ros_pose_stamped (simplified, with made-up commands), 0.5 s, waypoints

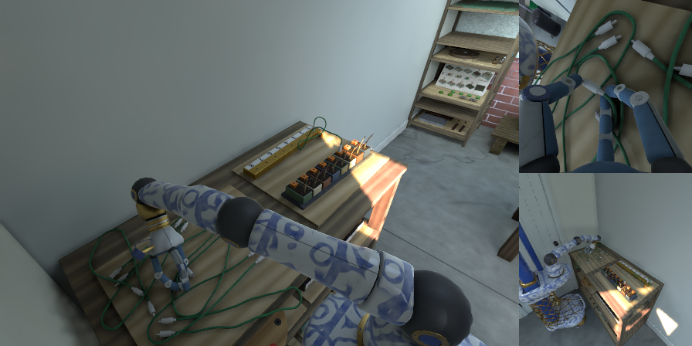R 525 217 871, -65 21 -73, 75 6 -65, 26, tips 0 -47 146, 8 4 147, -7 4 147. Base. Camera 95 332 1537, 56 -54 -63, -72 -70 -3
pose: {position: {x: 0.5252, y: 0.2171, z: 0.8708}, orientation: {x: -0.664, y: -0.652, z: 0.171, w: 0.325}}
gripper: {position: 0.0263}
thumb: {thumb_x: 0.0000, thumb_y: -0.0467, thumb_z: 0.1465}
index: {index_x: 0.0080, index_y: 0.0040, index_z: 0.1470}
middle: {middle_x: -0.0066, middle_y: 0.0042, middle_z: 0.1468}
base: {forward: 0.0000, left: 0.0000, turn_left: 0.000}

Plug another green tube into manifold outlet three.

pose: {position: {x: 0.4874, y: 0.2121, z: 0.8735}, orientation: {x: -0.688, y: -0.581, z: 0.250, w: 0.357}}
gripper: {position: 0.0258}
thumb: {thumb_x: 0.0000, thumb_y: -0.0469, thumb_z: 0.1468}
index: {index_x: 0.0072, index_y: 0.0038, index_z: 0.1467}
middle: {middle_x: -0.0068, middle_y: 0.0038, middle_z: 0.1462}
